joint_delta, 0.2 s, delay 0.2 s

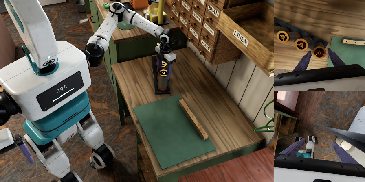R joints -2 123 34 117 -45 99 -125, 300 -310 396, -1 0 -100, -22 -97 0, 128. L joints 66 122 -82 106 -82 75 -116, 192 613 145, 0 1 -100, 98 -18 0, 73. Torso joints 313. Base. Camera 852 -265 1128, -49 48 -72, 71 70 -2

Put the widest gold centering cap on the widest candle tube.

L498507528502509525499500 B500500500
